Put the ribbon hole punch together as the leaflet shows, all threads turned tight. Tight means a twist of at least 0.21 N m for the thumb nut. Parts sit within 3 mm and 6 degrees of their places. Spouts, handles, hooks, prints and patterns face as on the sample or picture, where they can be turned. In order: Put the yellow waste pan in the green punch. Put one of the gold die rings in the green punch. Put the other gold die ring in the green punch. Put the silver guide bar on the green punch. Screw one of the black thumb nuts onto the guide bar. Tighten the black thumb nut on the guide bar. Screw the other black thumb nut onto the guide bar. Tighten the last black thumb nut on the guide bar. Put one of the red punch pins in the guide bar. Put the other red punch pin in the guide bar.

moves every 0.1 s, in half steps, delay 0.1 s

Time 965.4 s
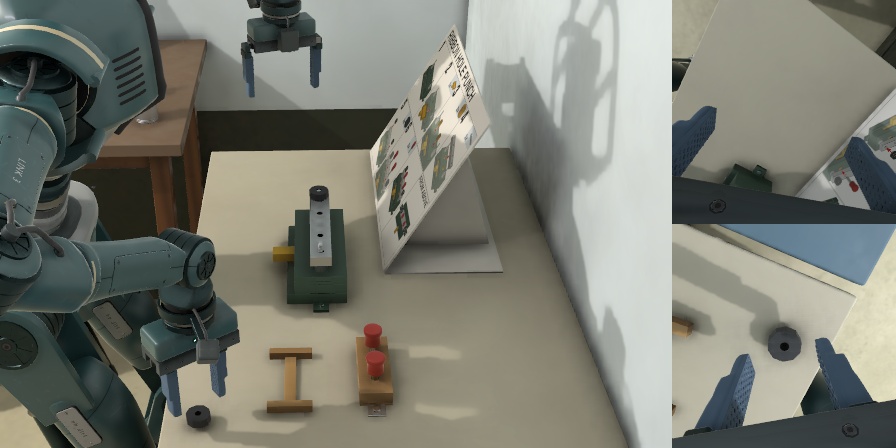C531 R455705486500600499420499440053e421615430 L476668652500600500593500538109e417611699

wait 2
R500508500
R500518500
R501526502500502500500
R500528503
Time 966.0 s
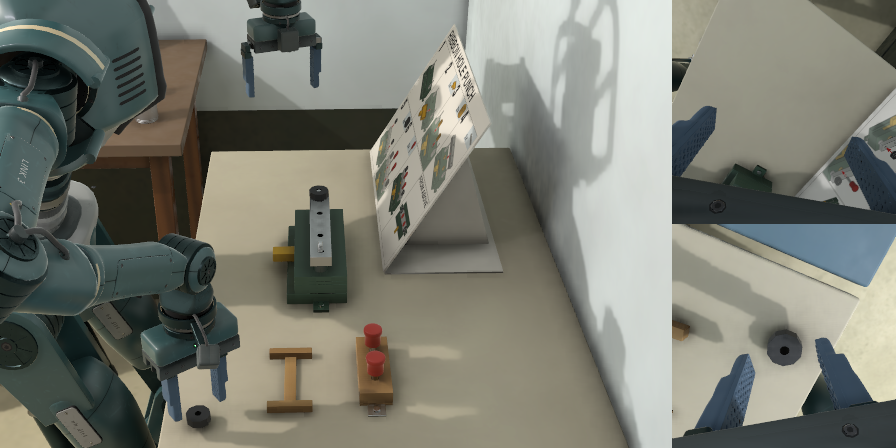C531 R455708486500600499420500441053e422615430 L476668652500600500593500538109e417611699

R498524501
R500520500500500500472
hold
R500502500
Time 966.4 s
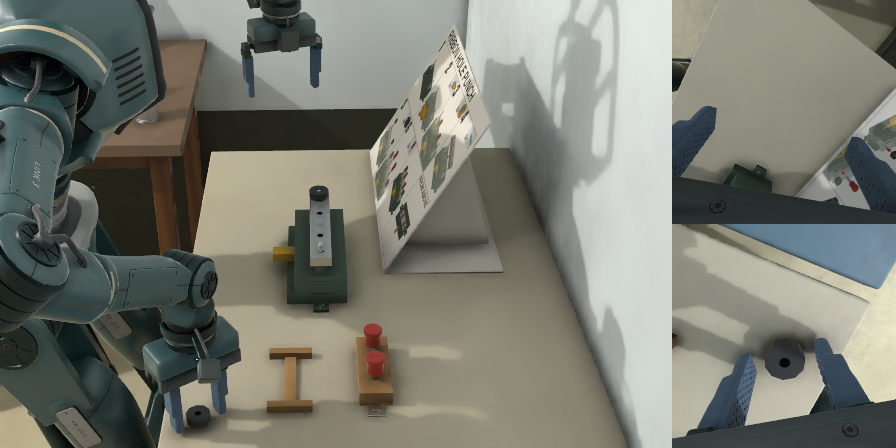C531 R455713486500600499419499441045e426617431 L476668652500600500593500538109e417611699

hold
hold
hold
hold
R501490502500498500493
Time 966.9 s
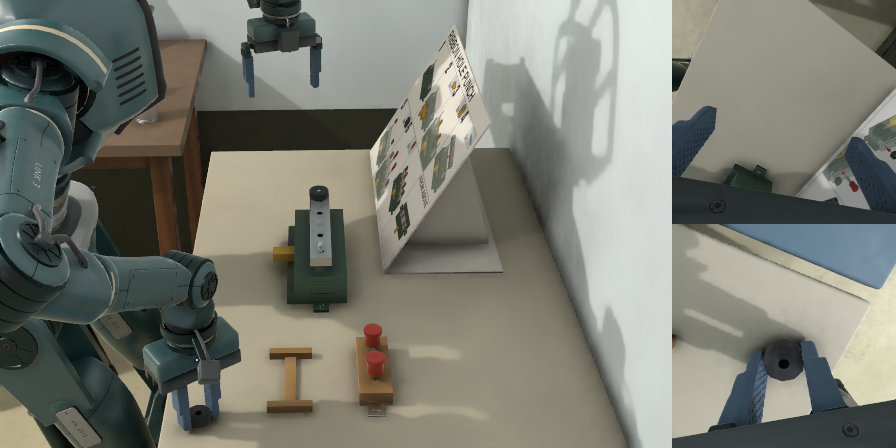C531 R455713486500600499419499441030e426617431 L476668652500600500593500538109e417611699

R502480506500496500504
R511472522500486500500
R523466538500472500500
R531462554500458500500
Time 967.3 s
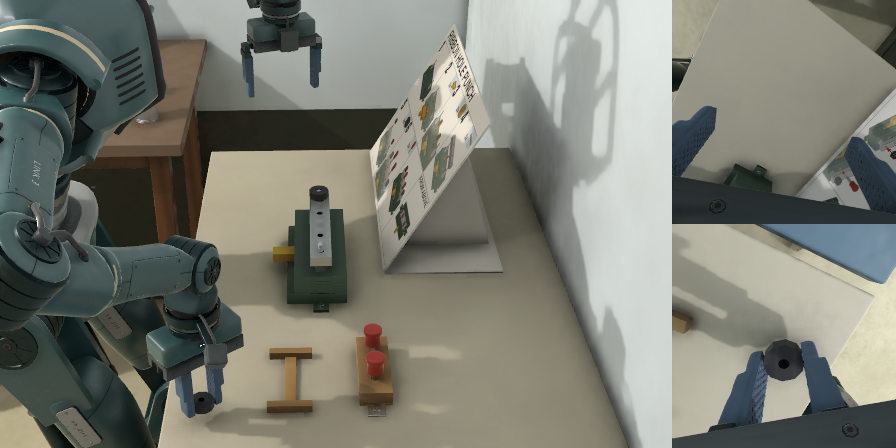C531 R457707491500600499427499432030e429617432 L476668652500600500593500538109e417611699

R538462567500450500500
R540464573500446500500
R541466574500444500500
R542468576500442500500
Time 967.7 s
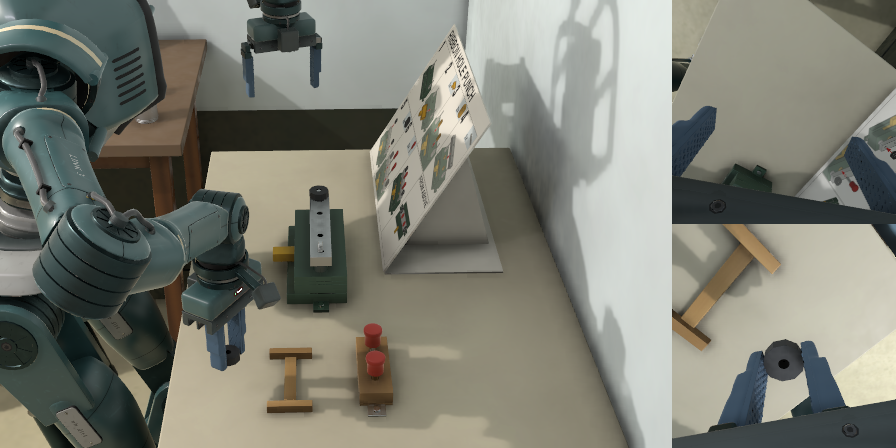C531 R466699506500600499459499409030e449617439 L476668652500600500593500538109e417611699

R542470576500442500500
R542470576500442500500
R542472576500444500500
R542474576500444500500
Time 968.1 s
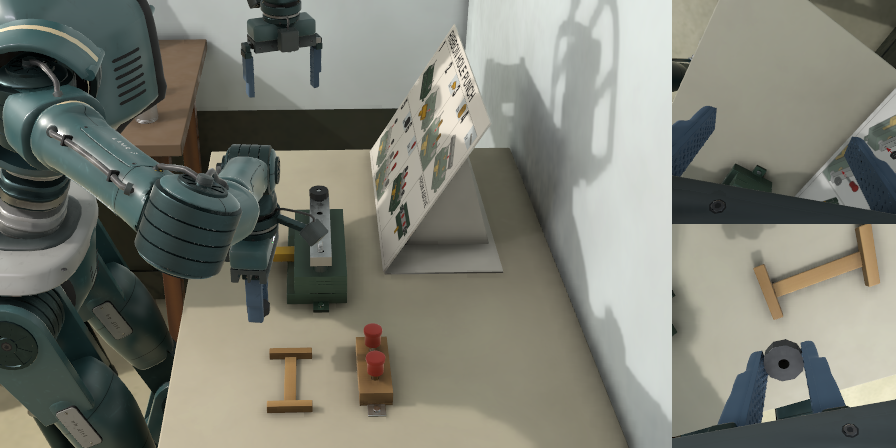C531 R475692523500600499503499400030e468615453 L476668652500600500593500538109e417611699

R542474576502442499500
R542476576502442499500
R542478576500442500500
R542480576500442500500
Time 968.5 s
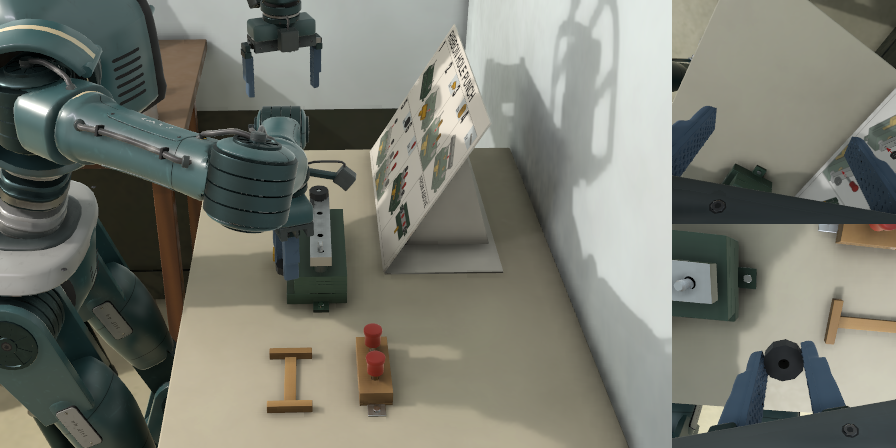C531 R484687540500600499545499411030e480612469 L476668652500600500593500538109e417611699

R543484573500444500500
R535490564500452500500
R528496551502462499500
R520504533502474499500
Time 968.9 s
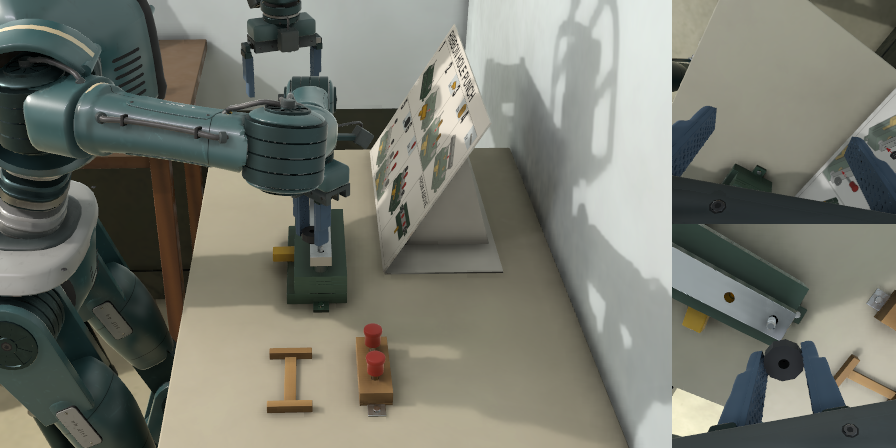C531 R492684555500600499574499433030e486611483 L476668652500600500593500538109e417611699

R510508517500486500500
R503506508500494500500
hold
hold
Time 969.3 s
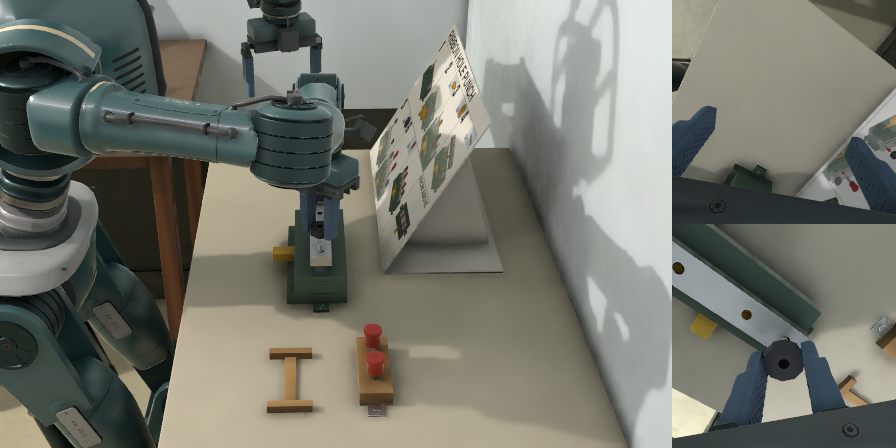C531 R494685557500600499579499438030e487612486 L476668652500600500593500538109e417611699

R500506500
R500510500
R500510500
R500508500
R500508500
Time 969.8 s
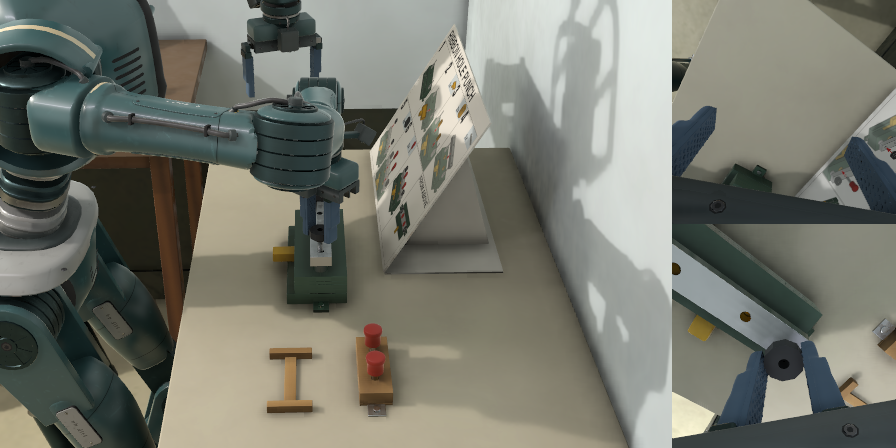C531 R494687557500600499579500438030e487613486 L476668652500600500593500538109e417611699

R500508500
R500508500
R500510500
R500510500
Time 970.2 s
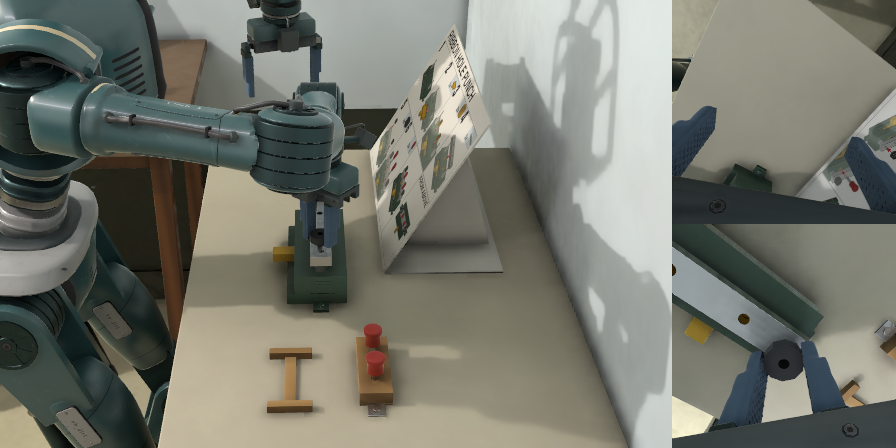C531 R494689557500600499579500438030e487614486 L476668652500600500593500538109e417611699

R500508500
R500508500
R500506500500506500500
R501506502500546500500
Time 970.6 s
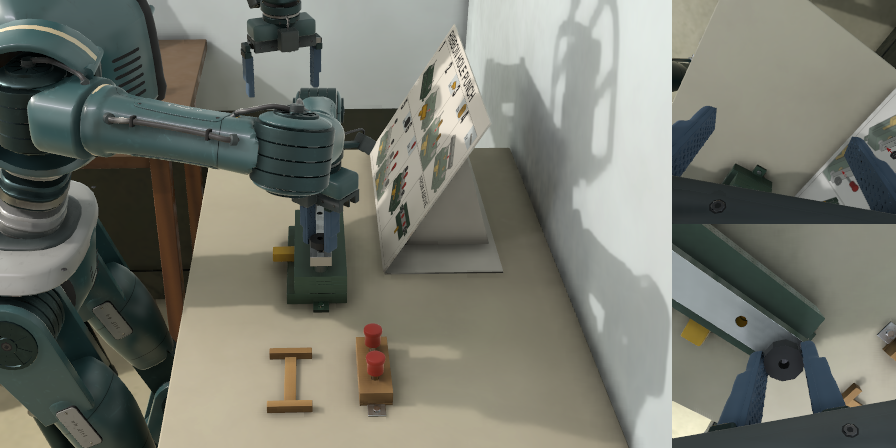C531 R494691557500600499579499438030e487615486 L476668652500600500593500538109e417611699

R501506502500588500500
R501506502500608500500
R501506502500612500500
R501506502500612500500
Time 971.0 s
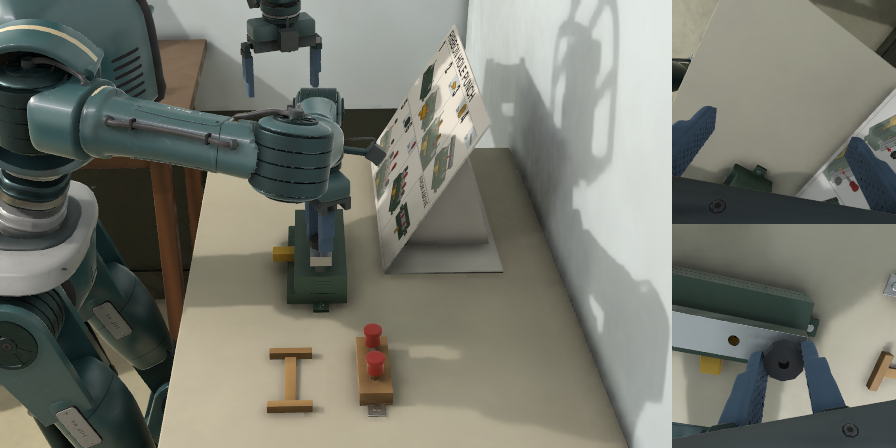C531 R493691557500600499525499403030e487617485 L476668652500600500593500538109e417611699

R501506502500612500500e499508498
R501506502500612500500
R501506502500612500500
R501506502500612500500
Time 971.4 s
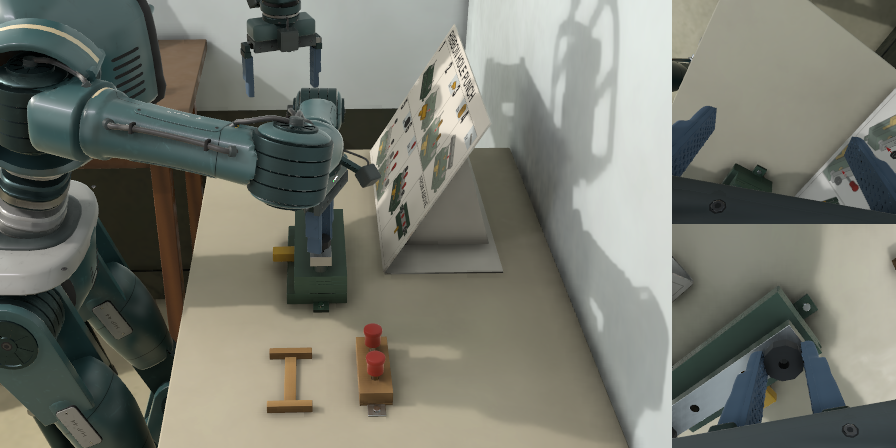C531 R494691557500600499454499411030e487619485 L476668652500600500593500538109e417611699

R501506502500612500500
R500506500500612500500
R500506500500612500500
R501506502500612500500
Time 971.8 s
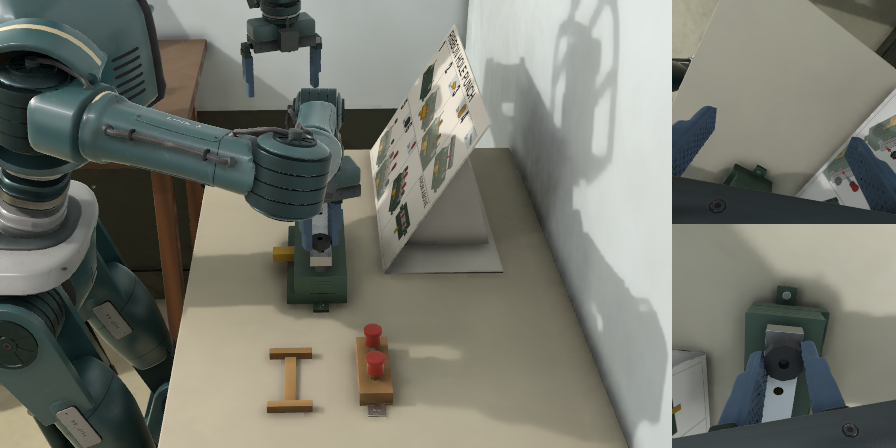C531 R494691557500600500401500485030e486623484 L476668652500600500593500538109e417611699

R501506502500612500500
R501506502500612500500e498510501
R500506500500612500500
R500506500500612500500
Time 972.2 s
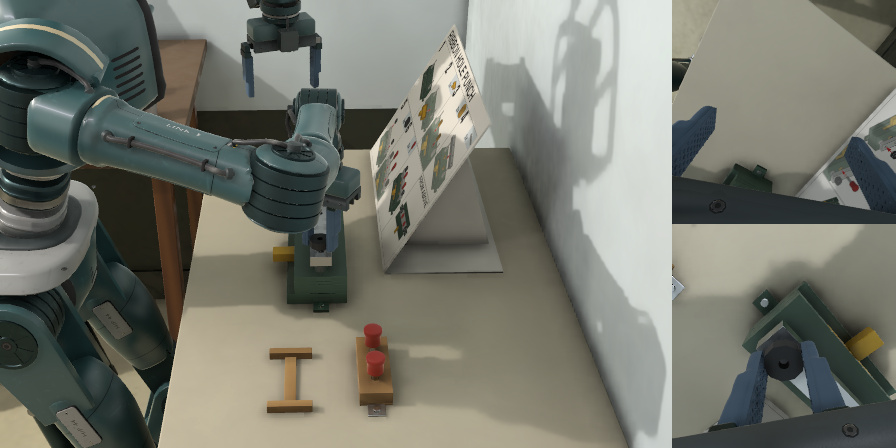C531 R494691557500600500422500563030e485625484 L476668652500600500593500538109e417611699

R501506502500612500500
R500506503500612500500
R500506503500612500500
R500506503500612500500
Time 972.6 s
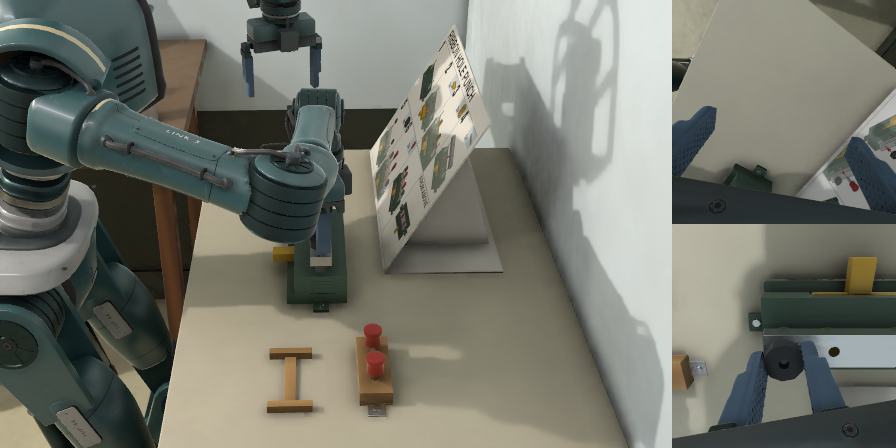C531 R494691557500600499495501600030e484629484 L476668652500600500593500538109e417611699

R500506503500612500500
R500506503501612502500
R500506503501604502500e496516501
R500506503500566500500
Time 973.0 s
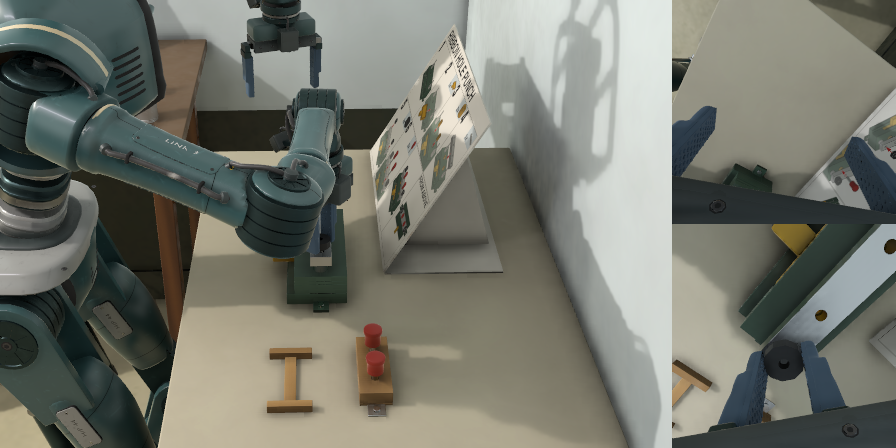C531 R494691557500600499570500571030e483633483 L476668652500600500593500538109e417611699

hold
R500506503501506502500
hold
R500500500500500500500
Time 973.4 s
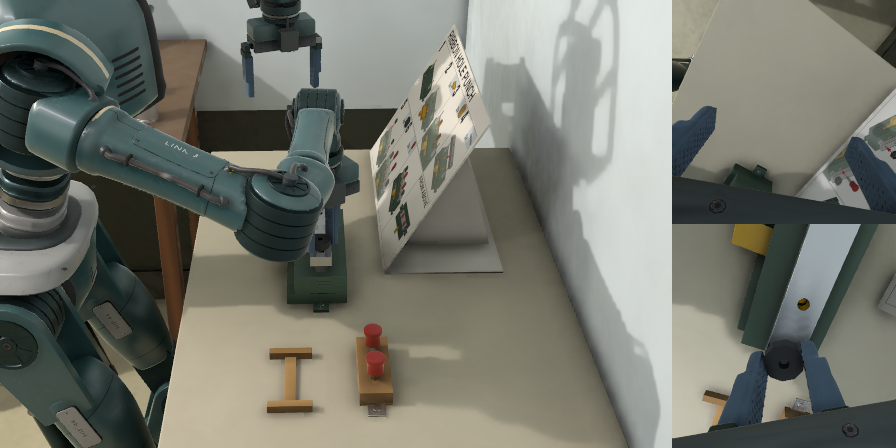C531 R494691557500600499583500556030e483633484 L476668652500600500593500538109e417611699

R500500500500498500500
hold
hold
R501500502500500500510
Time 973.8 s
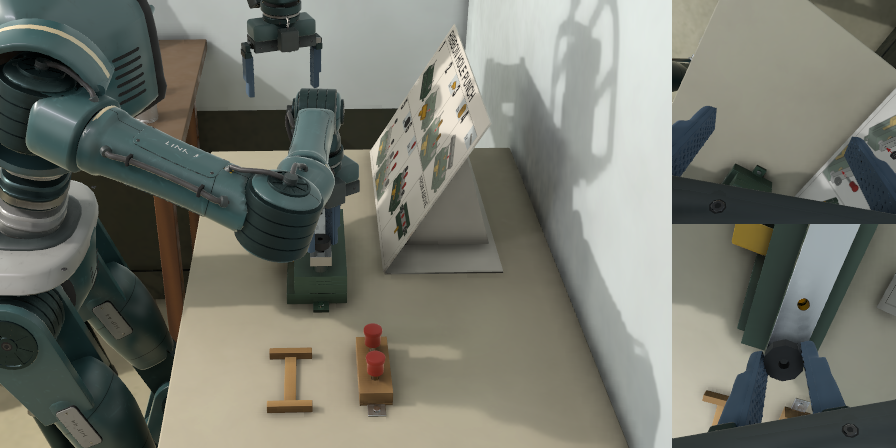C531 R494691557500600499583500557030e483633483 L476668652500600500593500538109e417611699

R501500502500500500508
R500500500
hold
R500500500500498500500
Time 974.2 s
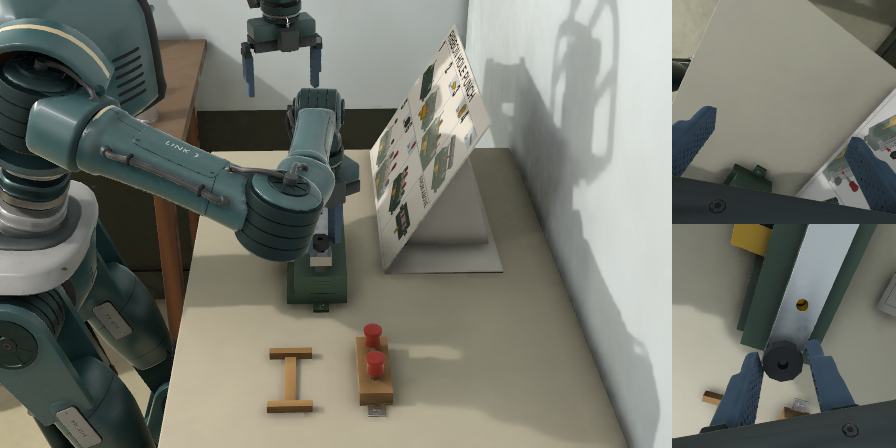C531 R494691557500600499582500557038e483633484 L476668652500600500593500538109e417611699

R500502500500464500500
R498506501500420500500
R500504503500396500500
R501502502500390500500
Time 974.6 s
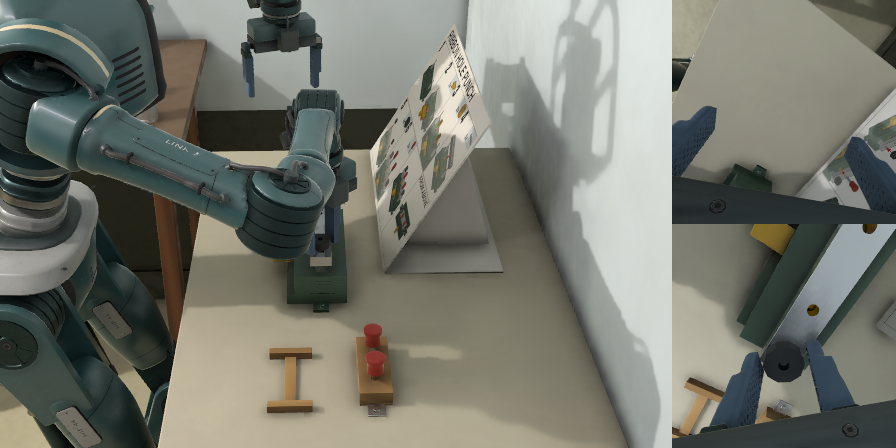C531 R493692557500600499554501584038e484631484 L476668652500600500593500538109e417611699

R500500500500390500500
R499500498500390500500
R500500500500388500500
R500500500500388500500
